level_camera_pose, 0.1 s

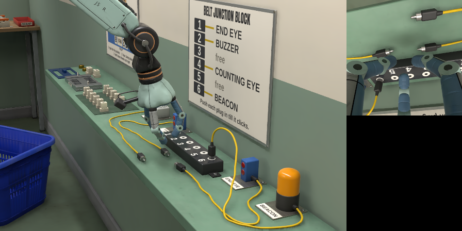R -20 431 1218, 22 97 8, 27 -14 95, 28, tips 0 -22 146, 19 11 146, -19 11 147. Base. Camera 509, 0 30 95, 100 0 0
R495608554522597508527486595028t500500500i500500500m500500500 B500500500

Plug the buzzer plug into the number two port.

R490608559517598490512508599028m500501500
